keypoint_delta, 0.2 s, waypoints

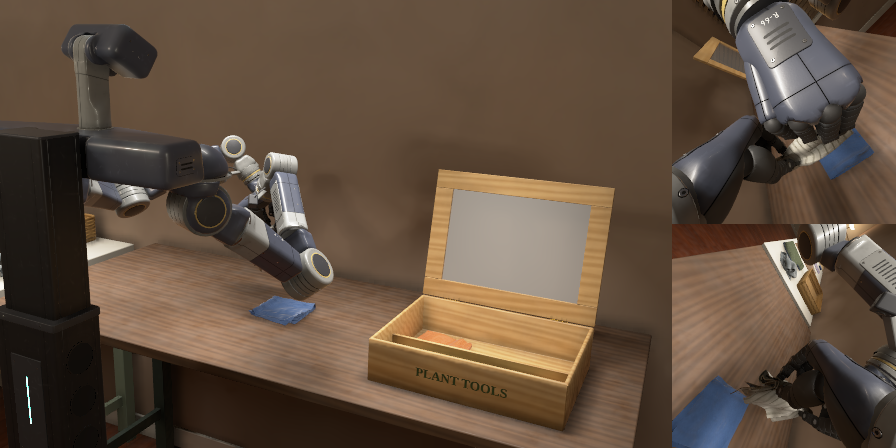R -200 494 1766, 17 93 32, -89 0 45, 0, tips 11 39 124, 18 55 126, 7 45 63, -10 43 56, -22 42 51. L -163 492 1840, 8 99 15, -89 0 46, 0, tips 16 -40 124, 16 -57 126, 7 -45 63, -10 -43 56, -22 -42 51. Base. Camera 1538, 1 25 97, 100 -2 0

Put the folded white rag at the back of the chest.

R500500500t506519493i501482492m500500500r500499500l500500500 L500500500t501483493i503518493r500500500l500500500 B496440500
